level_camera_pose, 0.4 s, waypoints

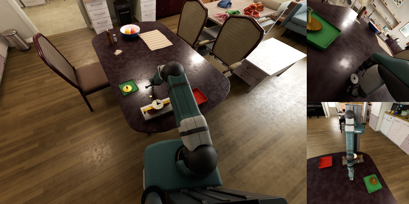R -12 846 710, 0 100 3, -24 -3 97, 28, tips 15 16 124, 15 75 125, 6 43 73. Base. Camera 863, 0 84 54, 100 0 0
R497711428500600503476497597028t500500500i500500500m500500500 B500500500

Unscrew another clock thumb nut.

R500702424497600503481497598025t500503500m500500501
